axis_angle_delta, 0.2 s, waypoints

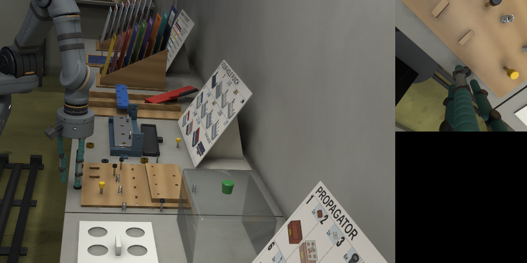R 363 -140 23, 0 0 -100, 100 0 0, 35. Base. Camera 396 -1597 742, 19 92 -35, 98 -16 12

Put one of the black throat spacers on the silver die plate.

position: 0.2 0.0 -1.4; rotation: -0.97 -0.08 0.24 0.5; gripper: 3.5
base: 0.0 0.0 0.0
